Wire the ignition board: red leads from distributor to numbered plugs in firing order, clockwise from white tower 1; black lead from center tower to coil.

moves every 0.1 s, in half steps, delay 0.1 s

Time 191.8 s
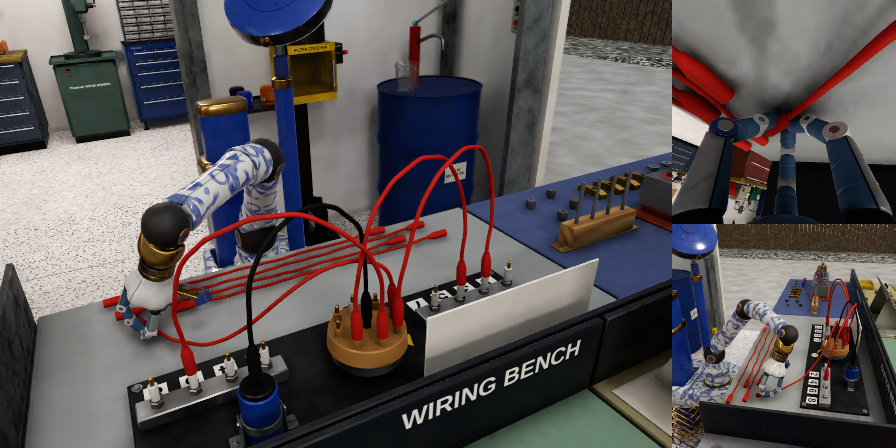C527 R406642442461591518448495415008t500483645i507508643m496508643e458587507

R506440498480506484500m508481490
R512440493475506478500t501523488m508481490
R520444485473508477500t501523487i485484486
R530452479472508475500t501525486i483483485m510481489
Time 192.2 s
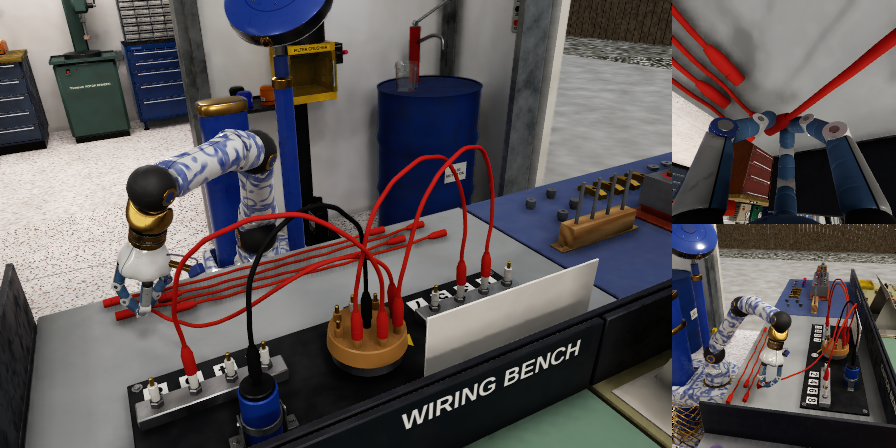C527 R407630441472596507444490418009t500482646i507508643m495507643e454583512

R538460473472508475500t501524486i485484486m507481490
R542466471472508475500t501527483i482482483m511480487e495490519
R546472470472508475500t501530481i479481480m514478485
R546474470472508475500t501530481i480481481m512478486
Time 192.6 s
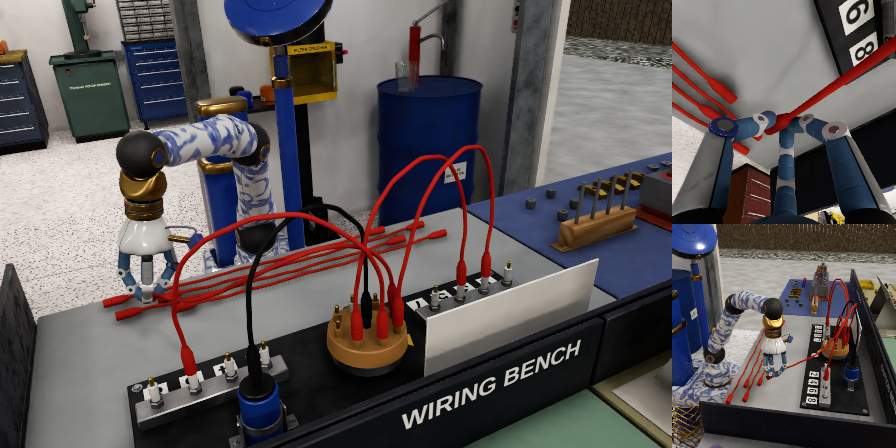C527 R415621435489599488437484424008t500482646i507507643m495507643e451580516

R545476468471508473500t501529482i480481480m513478485
R545478468472508475500t501531480i478479476m516476481
R546476470470508476500t501531480m516476482
R548476469469508474500t501530480i478479477m515476482
